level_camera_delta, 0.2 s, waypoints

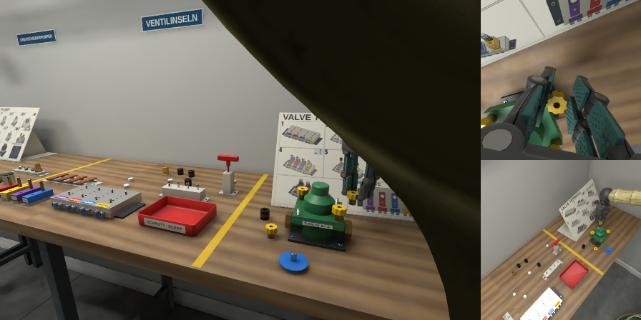R 277 215 527, -1 100 0, 60 1 -80, 26. Base. Camera 321, 0 26 96, 100 1 0

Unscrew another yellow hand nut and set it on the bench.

R511539498500518500490 B500500500
